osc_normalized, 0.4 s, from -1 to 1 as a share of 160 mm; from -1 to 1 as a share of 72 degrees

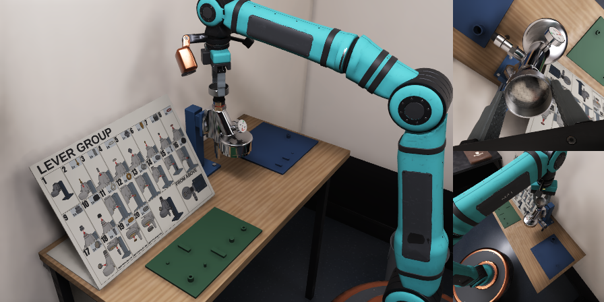R 636 277 329, 0 -1 -100, -94 34 0, 58. Base. Camera -399 919 906, 70 -45 -55, -55 -84 -1

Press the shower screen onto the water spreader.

[0.002, -0.004, -0.004, 0.000, 0.000, 0.000, 0.13, 0.000, 0.000, 0.000]
